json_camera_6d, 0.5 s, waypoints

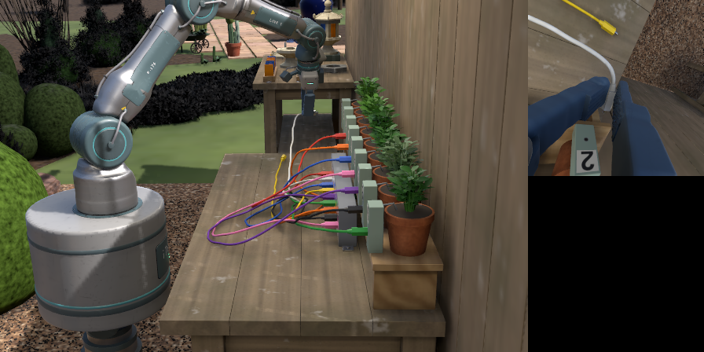R 131 -197 2037, 2 81 58, -6 -58 81, 11. Base. Camera 610, -3 -95 -31
{"arm": {"position": [0.131, -0.197, 2.037], "rotation": [-0.998, 0.046, -0.038, -0.058, -0.580, 0.813], "gripper": 0.011}, "base": [0.000, 0.000, 0.000]}

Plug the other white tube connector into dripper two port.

{"arm": {"position": [0.157, -0.196, 2.043], "rotation": [-0.998, 0.017, 0.056, 0.035, -0.595, 0.803], "gripper": 0.000}, "base": [0.000, 0.000, 0.000]}
